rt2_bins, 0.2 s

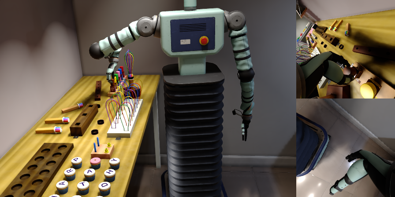R 56 -335 555, -67 24 -70, 64 -27 -72, 81, tips 13 -10 103, 18 89 104, 3 90 105. L 245 483 924, 19 -8 -98, 91 -35 20, 22, tips 12 -21 105, 21 -55 106, 5 -56 105. Base. Camera -1761 230 1588, 93 1 -37, -1 -100 -6

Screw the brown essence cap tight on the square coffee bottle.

0 128 128 128 128 128 128 0 128 128 128 128 128 128 128 128 128 128 128 130 128 128 186 176 128 130 128 128 126 128 128 126 128 128 128 128
